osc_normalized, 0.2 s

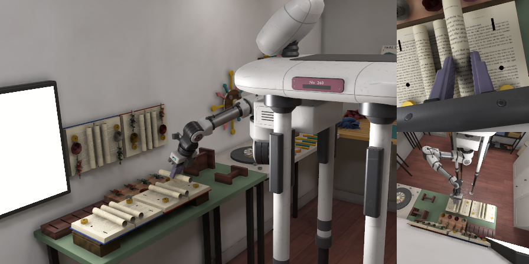R 690 -3 135, 51 0 -86, 0 -100 0, 22. Base. Camera -456 1153 723, 64 -73 -25, -76 -65 -5

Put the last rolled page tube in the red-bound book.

[-0.024, -0.026, -0.021, 0.000, 0.000, 0.000, 0.63, 0.000, 0.000, 0.000]
